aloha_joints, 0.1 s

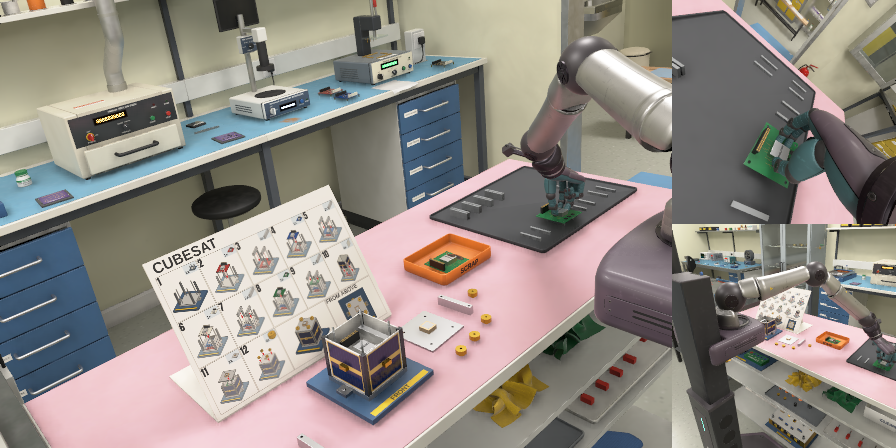R joints 33 80 -6 50 -44 37 90, 578 -469 897, 0 0 -100, 0 -100 0, 21, tips 15 28 124, 24 64 125, 6 64 125, -9 40 62, -21 39 57. Torso joints 851. Base. Camera -223 833 1585, 73 -55 -41, -64 -75 -14
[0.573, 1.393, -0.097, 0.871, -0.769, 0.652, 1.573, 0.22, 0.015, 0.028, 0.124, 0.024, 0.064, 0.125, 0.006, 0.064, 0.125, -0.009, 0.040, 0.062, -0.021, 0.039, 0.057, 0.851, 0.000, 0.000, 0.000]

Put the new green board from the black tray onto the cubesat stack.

[0.552, 1.315, -0.106, 0.955, -0.766, 0.652, 1.584, 0.06, 0.016, 0.049, 0.117, 0.023, 0.052, 0.121, 0.006, 0.053, 0.121, -0.009, 0.040, 0.059, -0.020, 0.039, 0.055, 0.851, 0.000, 0.000, 0.000]
